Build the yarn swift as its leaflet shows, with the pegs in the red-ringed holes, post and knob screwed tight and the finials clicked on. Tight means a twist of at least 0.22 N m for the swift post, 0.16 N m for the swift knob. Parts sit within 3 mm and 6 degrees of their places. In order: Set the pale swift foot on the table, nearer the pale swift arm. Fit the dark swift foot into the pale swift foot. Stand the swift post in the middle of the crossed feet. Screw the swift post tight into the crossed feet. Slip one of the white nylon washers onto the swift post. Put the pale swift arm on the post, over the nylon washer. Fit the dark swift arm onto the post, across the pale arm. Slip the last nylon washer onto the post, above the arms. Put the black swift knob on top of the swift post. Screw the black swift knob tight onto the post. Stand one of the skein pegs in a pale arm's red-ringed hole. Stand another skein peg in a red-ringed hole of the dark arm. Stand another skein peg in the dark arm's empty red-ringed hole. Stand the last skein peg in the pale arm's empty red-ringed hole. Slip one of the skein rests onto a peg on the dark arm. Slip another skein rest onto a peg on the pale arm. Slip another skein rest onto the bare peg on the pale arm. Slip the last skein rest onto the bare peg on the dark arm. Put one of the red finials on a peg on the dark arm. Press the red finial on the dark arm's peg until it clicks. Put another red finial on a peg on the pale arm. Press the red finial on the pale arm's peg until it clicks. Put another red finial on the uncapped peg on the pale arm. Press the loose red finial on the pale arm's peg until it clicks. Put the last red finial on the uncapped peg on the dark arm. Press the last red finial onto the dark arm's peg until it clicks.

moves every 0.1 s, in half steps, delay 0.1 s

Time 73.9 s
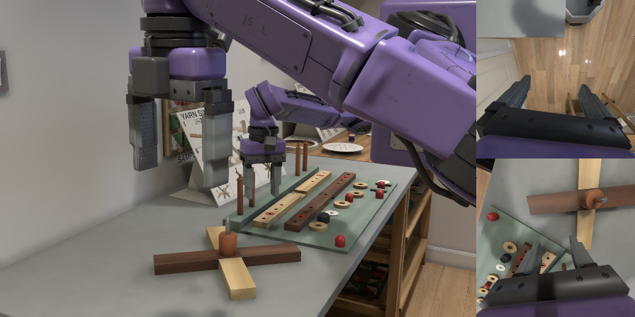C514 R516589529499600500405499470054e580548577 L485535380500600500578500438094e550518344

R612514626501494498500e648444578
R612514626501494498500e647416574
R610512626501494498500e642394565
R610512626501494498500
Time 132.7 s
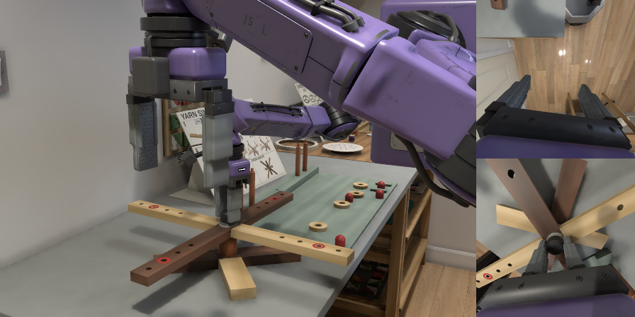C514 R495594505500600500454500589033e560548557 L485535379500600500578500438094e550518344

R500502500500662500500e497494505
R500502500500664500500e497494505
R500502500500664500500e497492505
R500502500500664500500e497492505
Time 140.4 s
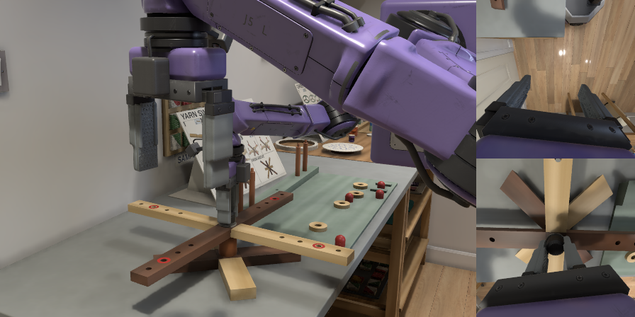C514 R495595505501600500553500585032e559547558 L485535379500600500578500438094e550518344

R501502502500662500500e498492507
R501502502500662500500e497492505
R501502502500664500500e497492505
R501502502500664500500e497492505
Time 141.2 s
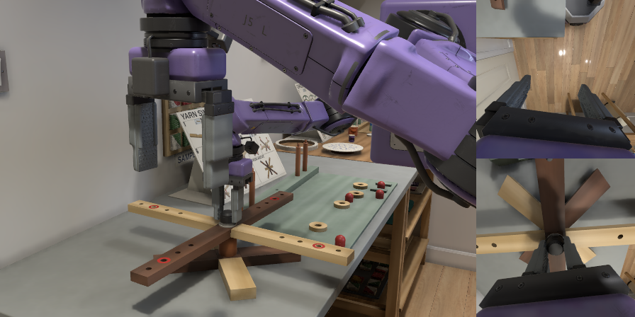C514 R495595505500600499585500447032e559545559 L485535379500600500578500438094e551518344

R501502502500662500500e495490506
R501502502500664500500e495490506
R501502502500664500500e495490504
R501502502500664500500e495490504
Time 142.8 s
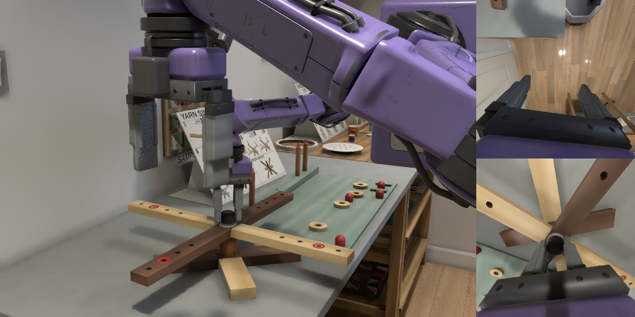C514 R495595505500600500402500481032e557540562 L485535379500600500578500438094e550518344

R500500500
hold
hold
R500498500500492500500
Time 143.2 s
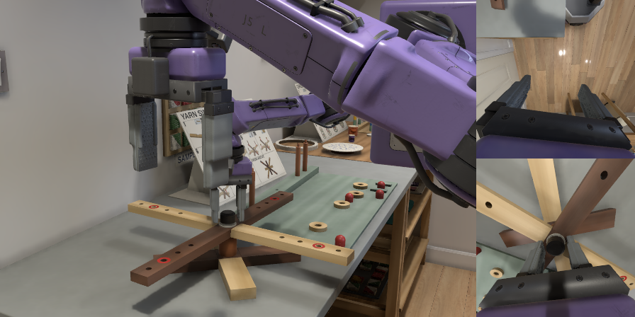C514 R495595505500600500402500481044e557540562 L485535379500600500578500438094e550518344

R500498500500452500500e503506497
R500500500500408500500e505510496
R500500500500370500500e507514494
R502500499500350500500e507514494
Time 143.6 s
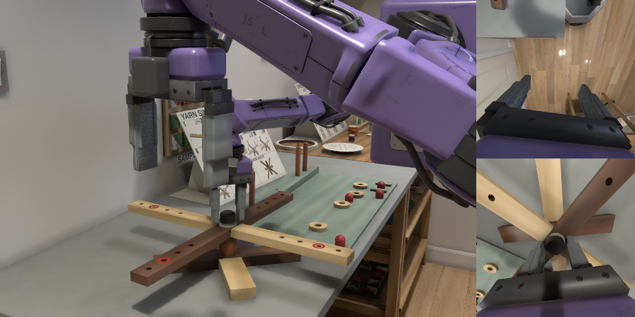C514 R495595505500600500410500457044e557541561 L485535379500600500578500438094e550518344

R502500499500342500500e505514494
R500500500500338500500e505512494
R500500500500336500500e505512494
R500500500500336500500e505510494
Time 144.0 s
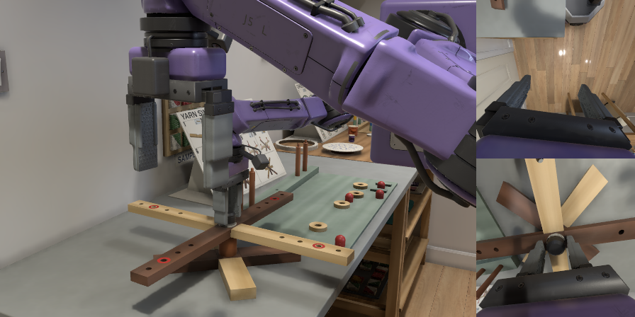C514 R495595505499600500468500405044e558543561 L485535379500600500578500438094e550518344

R500500500500336500500e505510494
R501500502500338500500e502510493
R501500502500338500500e502510493
R500500500500338500500e502510493
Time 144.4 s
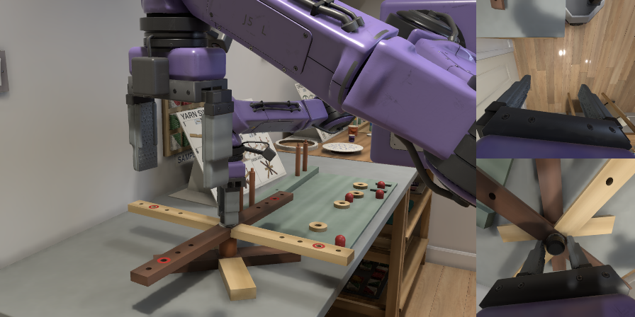C514 R495595505500600499539500408044e558544560 L485535379500600500578500438094e550518344

R500500500500336500500e502510493
R500500500502336499500e502510493
R500500500500336500500e502510493
R500500500500338500500e505508494
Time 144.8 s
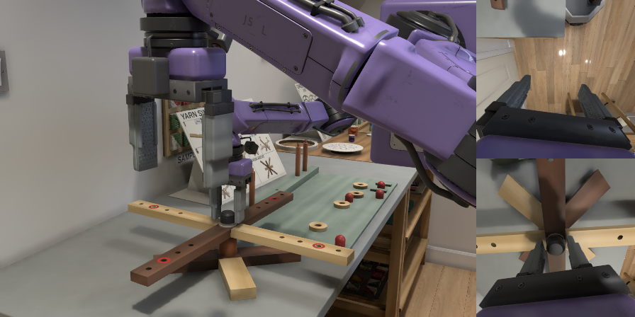C514 R495595505500600499595499467044e559545559 L485535379500600500578500438094e550518344

R500500500500338500500e505508494
R502500499501338502500e505508494
R502500499501336502500e505510494
R500500500500336500500e505508496
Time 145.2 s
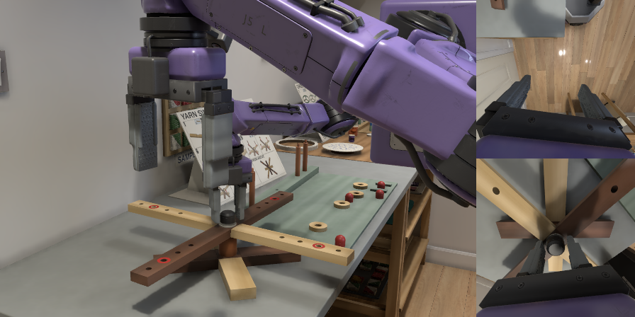C514 R495595505501600500582500557044e559547558 L485535379500600500578500438094e550518344

R500500500500336500500e503508495
R501500502500338500500e503508495
R500500500500338500500e505508496
R500500500500338500500e505508496
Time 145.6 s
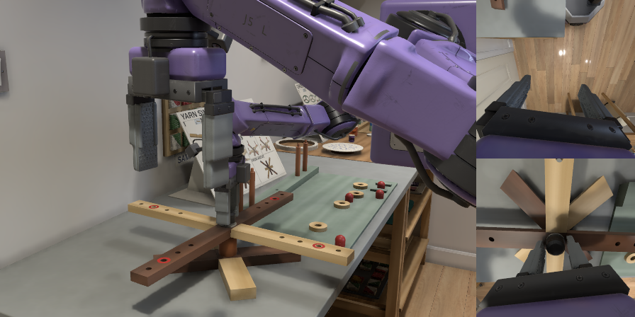C514 R495595505500600500523500597044e560548557 L485535379500600500578500438094e550518344

R500500500500336500500e503508495
R501500502500344500500
R501500502500382500500e503506497
hold
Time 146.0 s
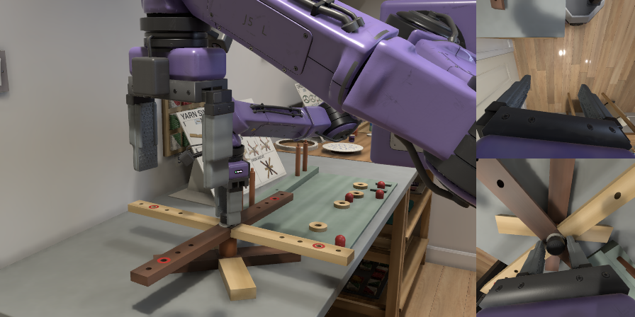C514 R495595505500600500436500577044e560549557 L485535379500600500578500438094e550518344

hold
R500500500500488500460
R500500500500496500460
R500500500500500500464
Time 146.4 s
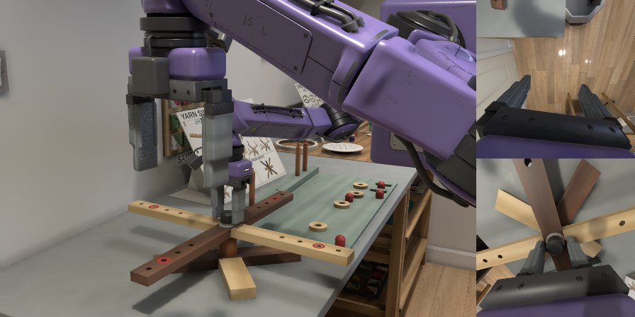C514 R495595505500600500421500562033e561549556 L485535379500600500578500438094e550518344

hold
R500500500500508500500
R500500500500546500500e498498501
R500502500500592500500e499496502
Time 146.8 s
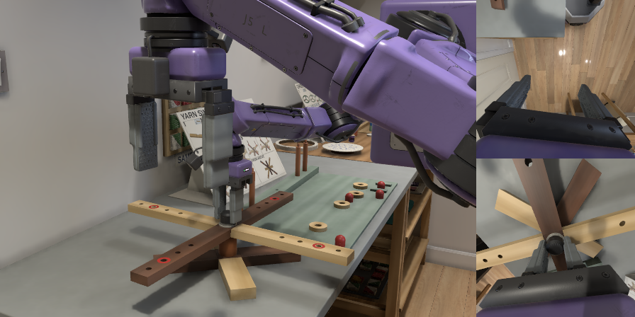C514 R495595505500600501424500565033e560549556 L485535379500600500578500438094e550518344

R500502500500630500500e499496502
R500502500500650500500e497494505
R500502500500658500500e497494505
R500502500500662500500e497494505
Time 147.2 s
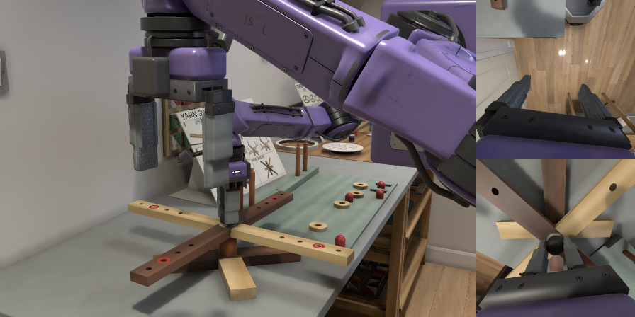C514 R495595505500600500473500596033e560549557 L485535379500600500578500438094e550518344

R500502500500664500500e497494505
R500502500500664500500e497494505
R500502500500664500500e497494505
R500502500500662500500e499494504
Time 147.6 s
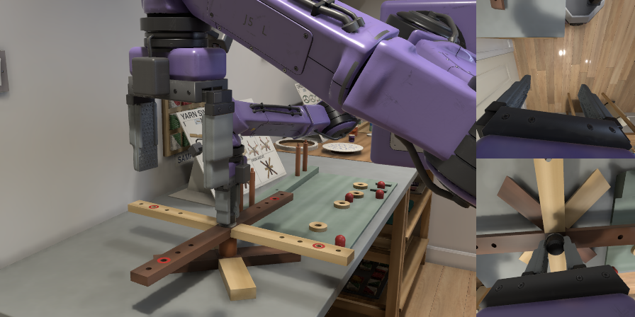C514 R495595505500600500553500585033e560547558 L485535379500600500578500438094e550518344

R501502502500662500500e499494504
R501502502500662500500e497492505
R501502502500664500500e497492505
R501502502500664500500e497492505
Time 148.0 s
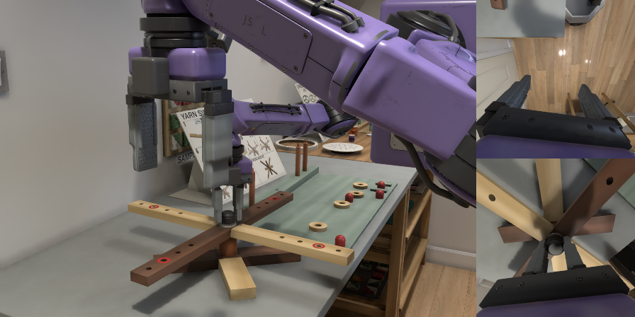C514 R495595505500600500600500508033e559546558 L485535379500600500578500438094e551518344

R501502502500664500500e497492505
R501502502500664500500e497492505
R501502502500664500500e495492506
R501502502500662500500e495492506
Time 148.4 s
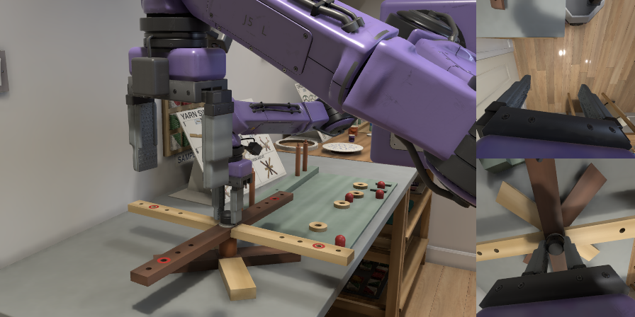C514 R495595505500600499579500439033e559545559 L485535379500600500578500438094e551518344

R501502502500662500500e495492506
R501502502500662500500e495490506
R502502501500664500500e497490505
R502502501500664500500e497490505
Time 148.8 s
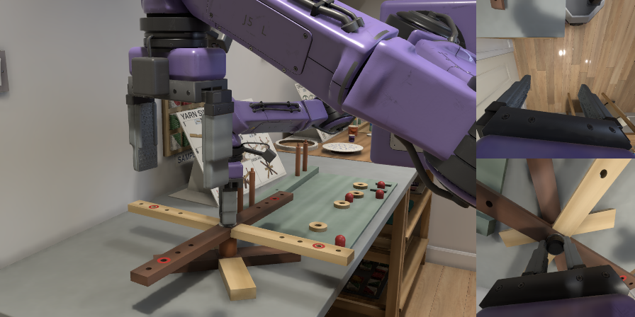C514 R495595505500600500508500400033e558544560 L485535379500600500578500438094e550518344

R502502501500664500500e495490506
R502502499500664500500e495490504
R502502499500662500500e495490504
R502502499500656500500
